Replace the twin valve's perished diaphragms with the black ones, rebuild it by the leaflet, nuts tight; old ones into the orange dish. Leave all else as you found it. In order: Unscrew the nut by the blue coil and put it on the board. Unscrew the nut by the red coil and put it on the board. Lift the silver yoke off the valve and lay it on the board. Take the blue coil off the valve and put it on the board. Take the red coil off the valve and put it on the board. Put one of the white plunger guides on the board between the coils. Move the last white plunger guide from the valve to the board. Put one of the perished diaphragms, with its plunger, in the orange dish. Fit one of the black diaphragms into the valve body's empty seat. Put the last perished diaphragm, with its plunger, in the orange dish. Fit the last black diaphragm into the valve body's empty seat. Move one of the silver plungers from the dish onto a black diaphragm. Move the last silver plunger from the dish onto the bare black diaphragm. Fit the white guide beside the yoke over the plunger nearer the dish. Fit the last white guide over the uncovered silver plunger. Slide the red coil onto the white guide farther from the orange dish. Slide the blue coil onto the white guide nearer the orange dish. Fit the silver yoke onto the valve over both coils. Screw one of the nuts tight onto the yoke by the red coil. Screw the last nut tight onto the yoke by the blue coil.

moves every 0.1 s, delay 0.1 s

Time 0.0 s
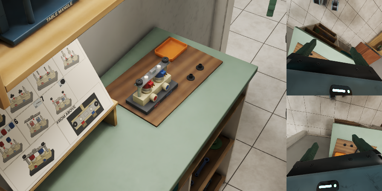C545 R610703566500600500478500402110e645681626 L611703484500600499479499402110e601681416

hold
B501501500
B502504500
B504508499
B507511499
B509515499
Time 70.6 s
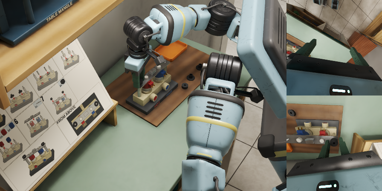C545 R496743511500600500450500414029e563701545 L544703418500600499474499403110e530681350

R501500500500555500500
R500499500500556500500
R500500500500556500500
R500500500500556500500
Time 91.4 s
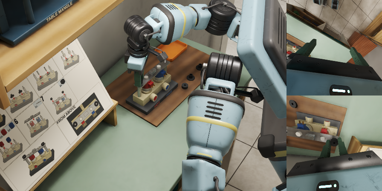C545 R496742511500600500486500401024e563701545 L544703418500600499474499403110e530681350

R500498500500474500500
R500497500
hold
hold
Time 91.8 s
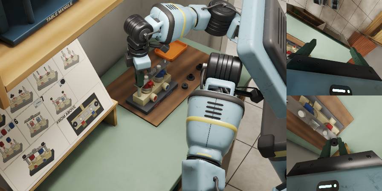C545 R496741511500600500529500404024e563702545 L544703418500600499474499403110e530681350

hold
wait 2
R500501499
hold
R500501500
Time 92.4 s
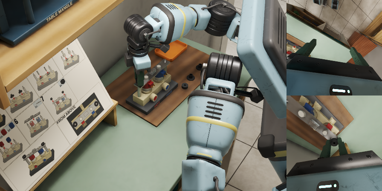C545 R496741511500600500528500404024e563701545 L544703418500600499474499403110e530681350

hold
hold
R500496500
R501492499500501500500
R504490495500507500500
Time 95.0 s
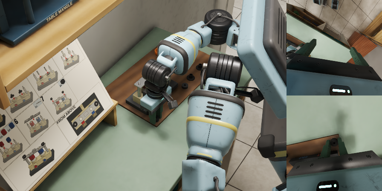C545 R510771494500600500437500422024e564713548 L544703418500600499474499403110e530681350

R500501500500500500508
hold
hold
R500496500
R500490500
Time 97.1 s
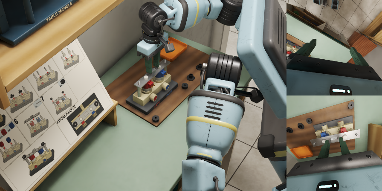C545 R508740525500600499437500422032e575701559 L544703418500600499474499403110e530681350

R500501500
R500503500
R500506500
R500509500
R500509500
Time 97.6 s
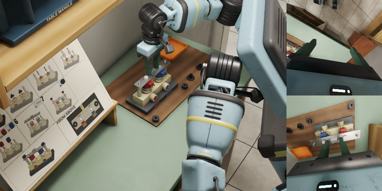C545 R508741525500600500437500422032e575701559 L544703418500600499474499403110e530681350

R500506500
R500503500
hold
hold
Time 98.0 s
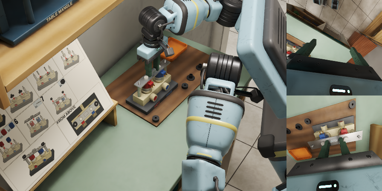C545 R508744525500600500437500422032e575703559 L544703418500600499474499403110e530681350

R500500500500500500486
hold
hold
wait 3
R500496500e501493499
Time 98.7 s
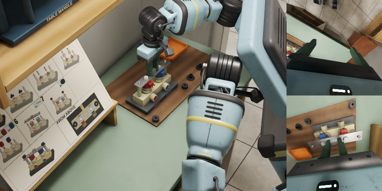C545 R508744525500600500437500422023e575703559 L544703418500600499474499403110e530681350

R500492500e500491498
R500483500e499492497
R501479501
R508481510
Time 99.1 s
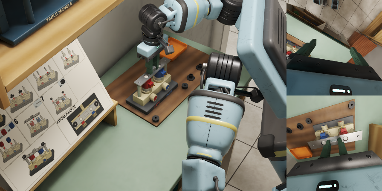C545 R508741525500600500437500422023e575700559 L544703418500600499474499403110e530681350

R517486521
R525492532
R531496539
R533498541
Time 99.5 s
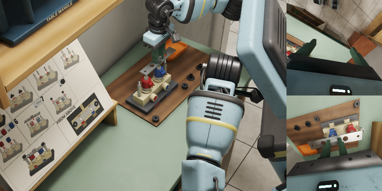C545 R516734536500600499437500422023e586699567 L544703418500600499474499403110e530681350

R533499541501500500500e539503524
R533500541
R532502539
R527506533
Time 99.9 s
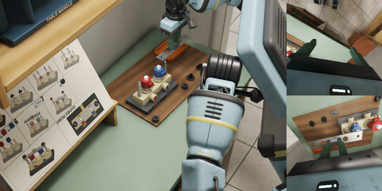C545 R529734551500600500437500422023e599701575 L544703418500600499474499403110e530681350

R520509526
R511518514
R503527505
R500531500
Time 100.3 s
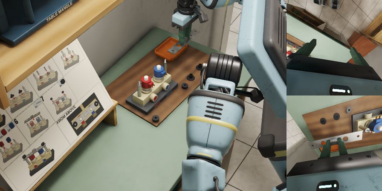C545 R538739562500600500437500422023e610705580 L544703418500600499474499403110e530681350

R500531499
R500531499e505508502
R500531500e504507502
R500531500e503507502
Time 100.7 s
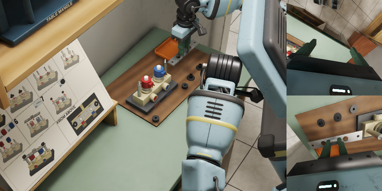C545 R538753562500600500437500422023e611710581 L544703418500600499474499403110e530681350

R500530500
R500526500
R500522500
R500516500
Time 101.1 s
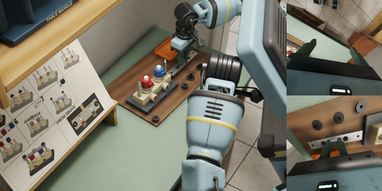C545 R538766562500600500437501422023e612713581 L544703418500600499474499403110e530681350

R500510500
hold
hold
hold
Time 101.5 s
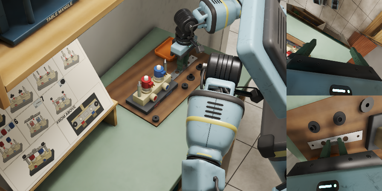C545 R538771563500600500437500422023e612715581 L544703418500600499474499403110e530681350

R500500499499500500510
R500500499499500500508
hold
hold
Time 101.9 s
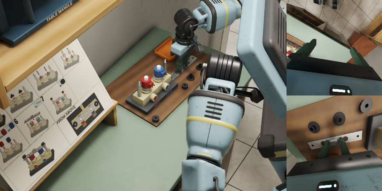C545 R538771562500600500437500422031e612715581 L544703418500600499474499403110e530681350

hold
R500499500
R500494500500498500514
R499486500500494500500
R498475498501491500500
R496464496501490500500
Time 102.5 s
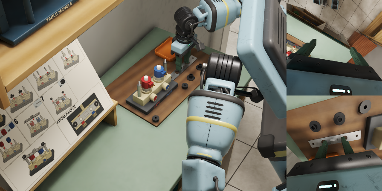C545 R538768562500600500440500420045e612714581 L544703418500600499474499403110e530681350

R493457491500490500500
R489454486500490500500e483482493
R483456479500490500500e475478489
R478461474500491499500
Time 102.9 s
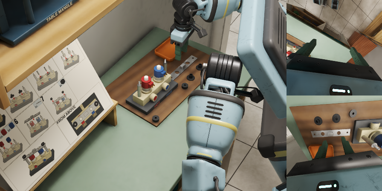C545 R535751558500600500453500412045e607709580 L544703418500600499474499403110e530681350

R474469468500491499500
R470477464500490500500
R469489462500490500500
R470503464500490500500
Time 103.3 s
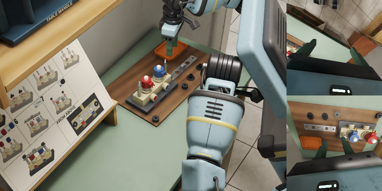C545 R524736545501600500466500406045e592701572 L544703418500600499474499403110e530681351

R476514471500490501500
R485521482500490501500
R493520492500493500500
R498514497500496500500
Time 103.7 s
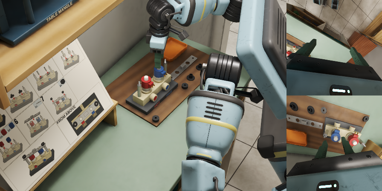C545 R513741533500600500481500402045e581702565 L544703417500600499474499403110e530681351

R500507500
hold
R500501500
hold
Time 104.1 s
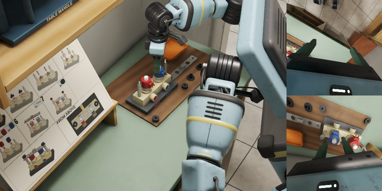C545 R513745532500600500484500401045e580704564 L544703418500600499474499403110e530681351

hold
R500501500
R500503500
R500507500
R500510500
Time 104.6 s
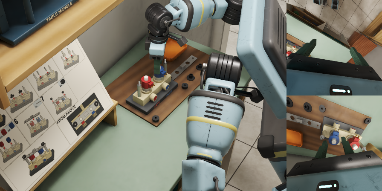C545 R513746532500600500484500401045e580704565 L544703418500600499474499403110e530681351

R500509500
R500507500e501501501
R500504500e502499501
Re501497500
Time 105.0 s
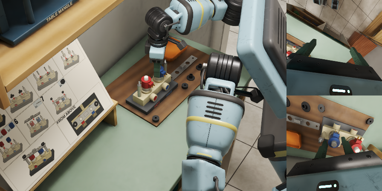C545 R513749532500600500484500401045e581705565 L544703418500600499474499403110e530681350

hold
R500499500500500500485
hold
R500500500
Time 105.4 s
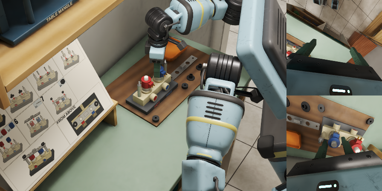C545 R513749532500600500484500401038e581705565 L544703418500600499474499403110e530682351

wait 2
R500500500500500500497
R500500500500500500497
R500500500500500500497
R500500500500500500497
R500500500500500500497
R500497500500500500497
R500493500500500500497
R500487500500500500497
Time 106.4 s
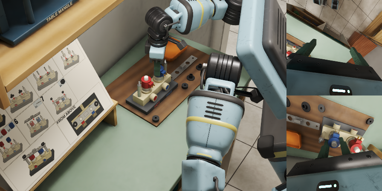C545 R513748532501600500484500401033e581704565 L544703418500600499474499403110e530682351

R500483500500500500497
R500478500500500500497
R502475499500500500497
R511478494500500500497
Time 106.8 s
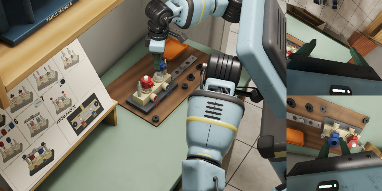C545 R513741532500600500484500401033e580702564 L544703418500600499474499403110e530682351

R522484488500500500497
R531501485
R534518483
R528534486
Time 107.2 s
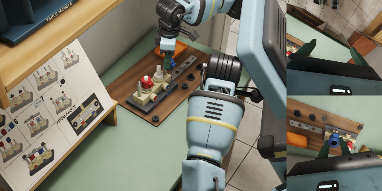C545 R523738527500600501484501401033e584700566 L544703417500600499474499403110e530682351

R520542490e510515510
R512545493
R507544495499500500500
R504539498499500500497
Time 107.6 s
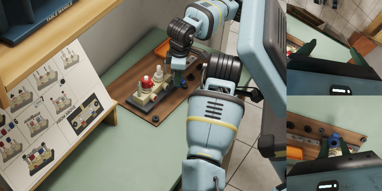C545 R530755522500600500484500401033e589706571 L544703418500600499474499403110e530681350

R502529500500500500497
R501519500500500500497
R500513499500500500497
R500508500500500500497
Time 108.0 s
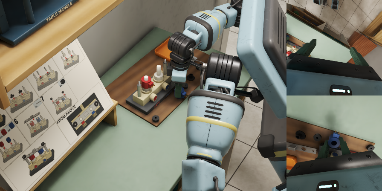C545 R531767522500600500484500401033e589713572 L544703418500600499474499403110e530681350

R500504500500500500497
R500501500500500500497
R500500500500500500497
R500500500500500500497
R500500500500500500497
R500500500500500500512
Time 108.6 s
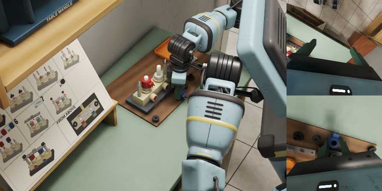C545 R531769522501600500484500401033e589714572 L544703418500600499474499403110e530681350

hold
hold
hold
R500499500500502500500
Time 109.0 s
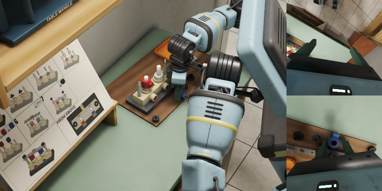C545 R531769522501600500484500401045e589714572 L544703418500600499474499403110e530681350

R500496500500508500500
R500492500500514500500
R499486500500516500500e502491501
R498480500500517500500e501488500
